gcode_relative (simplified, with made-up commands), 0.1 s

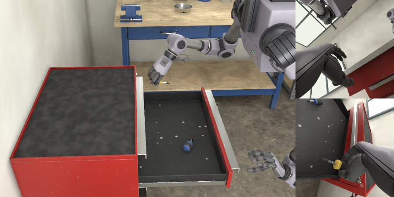R 440 -249 172, 38 -29 -88, 45 89 -10, 30, tips 14 24 124, 22 67 126, 5 71 126, -12 61 122, -31 62 109. L 76 241 57, 99 0 -11, -11 0 -99, 70, tips 15 -4 124, 24 -90 126, 5 -90 125, -15 -89 122, -37 -89 109. Base. Camera 542 1179 1039, -3 -82 -57, -100 4 0

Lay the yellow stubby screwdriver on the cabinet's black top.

T1 G91 G1 X5.2 Y-0.8 Z20.6 A0.0 B0.0 C0.0 S15.2
T2 G91 G1 X0.0 Y0.0 Z0.0 A0.0 B0.0 C0.0 S70.7
